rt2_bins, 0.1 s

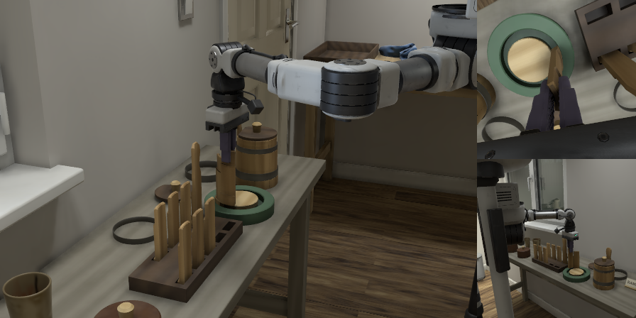R 704 118 158, 0 -2 -100, 16 99 -1, 8. Base. Camera 229 1261 613, 34 -87 -35, -93 -37 0

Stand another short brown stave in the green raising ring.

0 128 127 127 128 128 128 255 128 128 128
